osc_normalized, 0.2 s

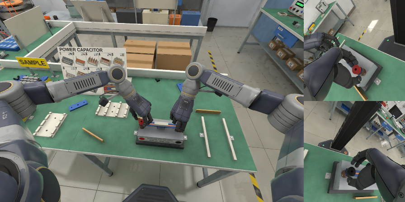R 412 -92 139, 0 0 -100, -94 34 0, 37, tips 15 21 124, 24 73 125, 6 73 125, -10 40 66, -21 39 59. L 411 94 139, -1 1 -100, 43 90 1, 34, tips 14 -22 124, 24 -70 126, 6 -71 125, -10 -42 59, -22 -41 53. Base. Head 6 50. Camera 111 9 650, 64 7 -77, 11 -99 0

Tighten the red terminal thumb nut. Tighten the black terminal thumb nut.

[0.000, 0.003, -0.016, -0.007, 0.000, -0.008, 0.23, 0.000, 0.000, 0.000, 0.000, 0.000, 0.000, 0.000, 0.000, 0.000, 0.000, 0.000, 0.000, 0.000, 0.000, 0.000, 0.003, -0.001, 0.000, -0.004, -0.013, 0.622, 0.31, 0.000, -0.008, 0.000, 0.000, 0.000, 0.000, 0.000, 0.006, 0.001, 0.001, 0.012, 0.013, 0.005, 0.003, 0.020, 0.000, 0.000, 0.000, 0.000, 0.000]
